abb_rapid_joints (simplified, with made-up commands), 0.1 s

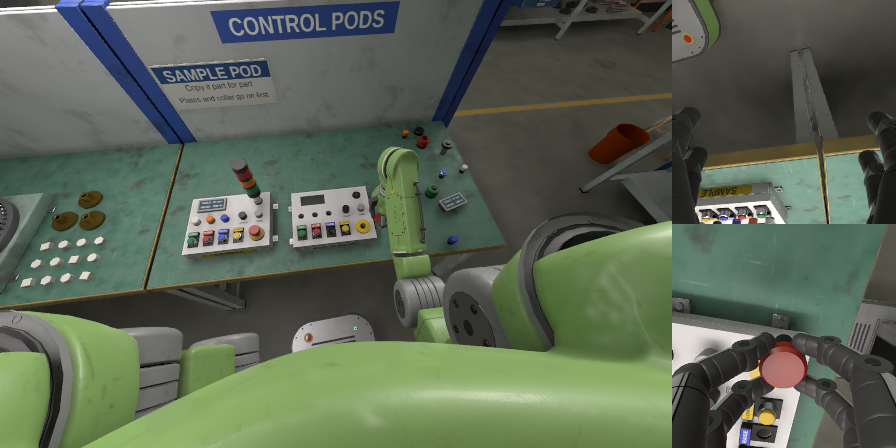R joints 4 -28 69 73 116 152 -76, 432 -222 121, 0 -1 -100, -99 -15 0, 12, tips 20 -14 145, 18 14 145, -18 15 145, -18 -15 145. L joints 91 -12 56 70 95 -165 -113, 151 575 125, 31 -9 -95, 28 96 0, 126, tips 18 74 147, 18 -74 147, -18 -74 147, -18 74 147. Torso joints 746. Base. Head -10 62. Camera 95 -10 774, 46 -8 -88, -18 -98 0
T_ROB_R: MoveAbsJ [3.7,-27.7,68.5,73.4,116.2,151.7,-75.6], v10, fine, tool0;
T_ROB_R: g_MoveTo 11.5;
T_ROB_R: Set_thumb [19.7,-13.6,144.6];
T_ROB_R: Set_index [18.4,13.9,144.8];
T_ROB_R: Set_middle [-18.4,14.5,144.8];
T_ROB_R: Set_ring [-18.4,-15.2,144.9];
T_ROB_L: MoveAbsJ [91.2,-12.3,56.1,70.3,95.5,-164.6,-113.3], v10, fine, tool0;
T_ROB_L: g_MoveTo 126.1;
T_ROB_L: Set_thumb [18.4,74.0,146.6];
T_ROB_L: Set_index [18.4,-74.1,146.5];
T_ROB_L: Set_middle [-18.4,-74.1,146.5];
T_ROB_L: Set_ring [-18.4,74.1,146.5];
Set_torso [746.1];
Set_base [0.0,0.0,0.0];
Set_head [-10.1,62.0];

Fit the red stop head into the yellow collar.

T_ROB_R: MoveAbsJ [-2.8,-24.6,66.0,73.3,115.8,152.8,-68.9], v300, fine, tool0;
T_ROB_R: g_MoveTo 0.0;
T_ROB_R: Set_thumb [17.9,8.5,133.4];
T_ROB_R: Set_index [18.4,-18.1,125.8];
T_ROB_R: Set_middle [-18.4,-18.6,125.8];
T_ROB_R: Set_ring [-18.4,17.8,125.9];
T_ROB_L: MoveAbsJ [91.2,-12.4,56.2,70.3,95.5,-164.6,-113.2], v10, fine, tool0;
Set_base [0.0,0.2,0.0];
